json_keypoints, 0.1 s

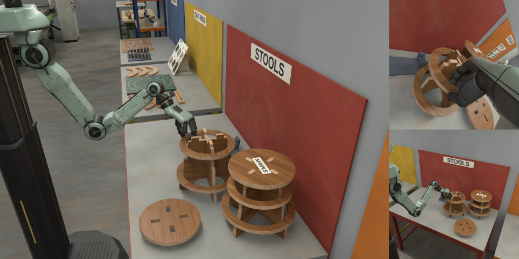R 682 -50 246, 10 -4 -99, 79 -61 11, 23, tips 19 36 148, 31 78 150, 7 79 150, -13 52 67. Base. Camera 636 -1380 976, 6 88 -46, 100 -7 -2
{"arm": {"points": [670.5, -45.3, 365.0, 665.5, -37.5, 243.5, 699.4, -63.5, 248.0], "thumb": [19.1, 35.9, 148.0], "index": [30.8, 77.5, 150.4], "middle": [7.2, 78.6, 149.7], "ring": [-13.4, 51.9, 67.2]}, "base": [0.0, 0.0, 0.000]}

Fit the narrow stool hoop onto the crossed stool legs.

{"arm": {"points": [669.6, -44.9, 340.8, 671.7, -42.1, 220.1, 693.7, -59.0, 223.3], "thumb": [21.0, 59.1, 141.0], "index": [28.9, 62.2, 145.4], "middle": [6.7, 64.5, 143.3], "ring": [-13.3, 52.0, 67.3]}, "base": [0.1, 0.0, 0.000]}
